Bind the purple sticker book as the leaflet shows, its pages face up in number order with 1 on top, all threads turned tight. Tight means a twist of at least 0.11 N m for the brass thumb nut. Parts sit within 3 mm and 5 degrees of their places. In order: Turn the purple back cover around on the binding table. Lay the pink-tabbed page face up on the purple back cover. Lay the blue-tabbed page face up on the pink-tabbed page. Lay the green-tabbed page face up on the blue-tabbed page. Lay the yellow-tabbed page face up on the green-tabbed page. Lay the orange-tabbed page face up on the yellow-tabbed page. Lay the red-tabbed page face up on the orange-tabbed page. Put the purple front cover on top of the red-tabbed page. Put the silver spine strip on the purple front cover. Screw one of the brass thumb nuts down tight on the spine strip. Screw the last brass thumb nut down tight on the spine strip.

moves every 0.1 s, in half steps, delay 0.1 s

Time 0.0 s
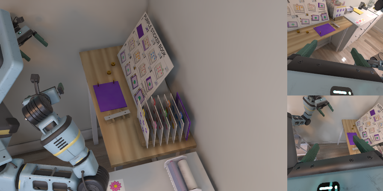C547 R416748480487552584591472531110e466777404 L385785574577546456450502414110e306824578

hold
R500494500 L500494500e487488505
R499482498e498480494 L500480500e464464513
R497466499e495464489 L498466501502500499500e451442514
R497454499502500499500e494452490 L498452501e453428513
R499446498e495448493 L500444500e462424513
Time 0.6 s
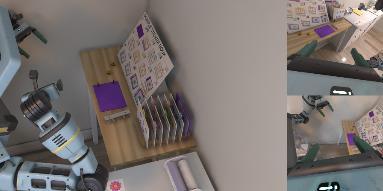C547 R416743480487552585591472531110e465772403 L385779574577546456449503414110e300817580

R500448500e494448496 L500448500e470430510
R500458500e495456493 L500458500e476442504
R500462500e494460492 L500460500499500498500e478446500
R500462500e492462492 L498460501e478446500
R500464500e492464490 L498464501500500500500e480446499
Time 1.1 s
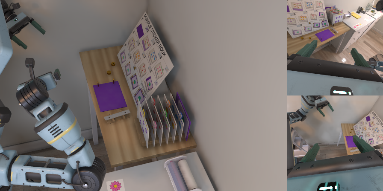C547 R416730480487552585591471531110e464759401 L385765574578545456449503414110e292798583

R502466499e491464489 L500468500e478444498
R503478501e491472484 L502480499e474448495
R503494503498500501500e493488488 L501496502499500503500e476464495
L501504502e488486498
hold
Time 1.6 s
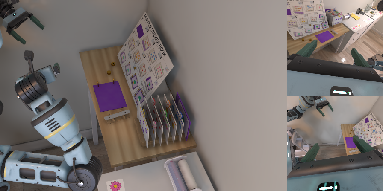C547 R416724480487552584591472531110e462752398 L385760574577546456449502414110e286784582

R500498500
hold
hold
B503495499
B508487497
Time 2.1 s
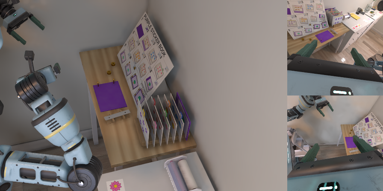C547 R416724480487552584591472531110e462752398 L385760574577546456449502414110e286784582

B512481496
B513479496
B511482496
B506490498
hold
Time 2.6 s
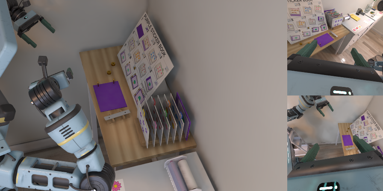C547 R428724474488552585591472530110e471752393 L398760569576546455448501415110e297784579

hold
hold
hold
hold
hold
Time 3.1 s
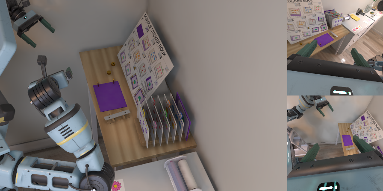C547 R427724475488552585591472530110e471752392 L397760569576546455448502414110e298784579

hold
hold
R498500501
R492500501499496503500
R484500502500492506500e499500498
R478500505499490509500e500500496
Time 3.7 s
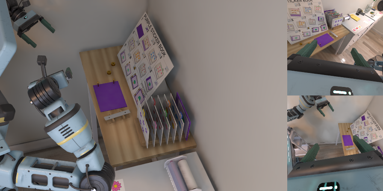C547 R426724475487552584591473531110e472752393 L398760569576546455448502414110e298784579

R472500505500486511500e499498498
R465496504500484515500e501500502
R458494504499482520500e501500502
R454490504501478523500e500500500
R451488503502476525500e499500498
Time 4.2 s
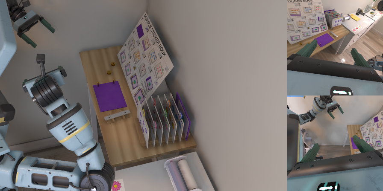C547 R418723476469550581589484543110e472752393 L398760569576546455448502414110e298784579

R448482500501478530500e500500500
R446474501501478534500e501500502
R448468500500476541500e500500500
R454460499501478545500e499500498
R463452500501480549500e500504500
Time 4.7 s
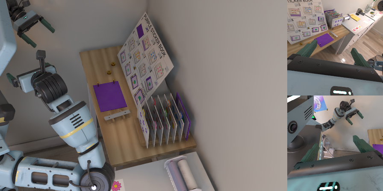C547 R403718477439535571578510562110e472751393 L397760569576546455448502414110e298784579

R471444503498482553500e501500502
R482438509498488557500e500498500
R498432516497492560500e500498500
R516428524496496564500e499496498
R535428531495502567500e499496498
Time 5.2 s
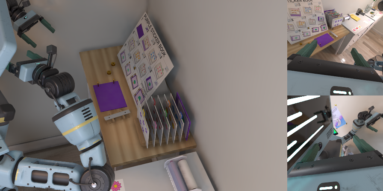C547 R397702479421498561553546571110e472751393 L397760569576546455448502414110e298784579

R554436541491508567500e499498498
R573444550487514568500e499496498 L500500500
R590458560485520569500e500492494
R608478568480526567500
R620500570476530566500
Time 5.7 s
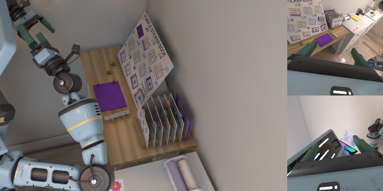C547 R414685491442458570519576562110e471749392 L397760569576546455448502414110e298784579

R628524568471534566500
R634552568466538564500e500494494
R633576560460540560500e499494498
R628604549455540558500e498492496
R622624534450540553500e499492492
